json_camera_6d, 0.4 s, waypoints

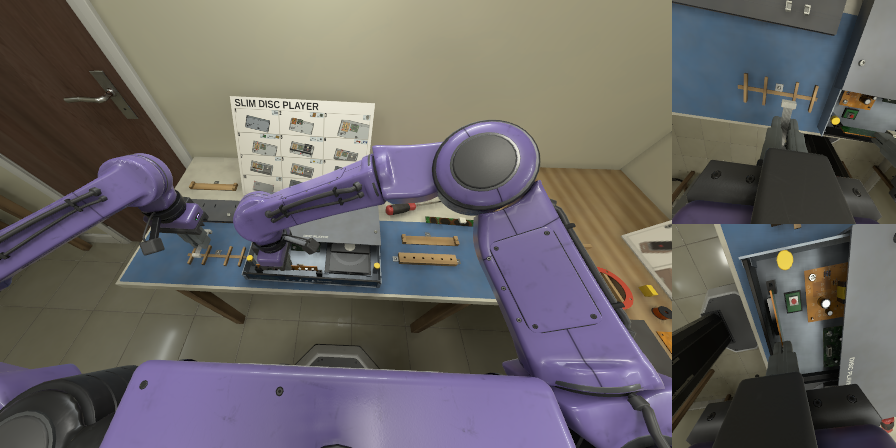R -129 104 573, 4 57 82, 6 -82 57, 1. L -332 43 549, 0 57 82, 100 5 -4, 11. Base. Head 2 55. Camera 589, 0 -57 -82
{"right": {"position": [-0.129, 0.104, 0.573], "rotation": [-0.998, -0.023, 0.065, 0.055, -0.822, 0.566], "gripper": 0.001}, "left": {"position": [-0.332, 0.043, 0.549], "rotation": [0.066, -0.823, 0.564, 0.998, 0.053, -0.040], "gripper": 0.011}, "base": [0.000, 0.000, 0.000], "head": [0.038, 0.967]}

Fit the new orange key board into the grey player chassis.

{"right": {"position": [-0.131, 0.108, 0.573], "rotation": [-0.996, -0.062, 0.071, 0.091, -0.821, 0.563], "gripper": 0.000}, "left": {"position": [-0.332, 0.043, 0.550], "rotation": [0.067, -0.823, 0.565, 0.998, 0.053, -0.041], "gripper": 0.000}, "base": [0.000, 0.000, 0.000], "head": [0.038, 0.967]}
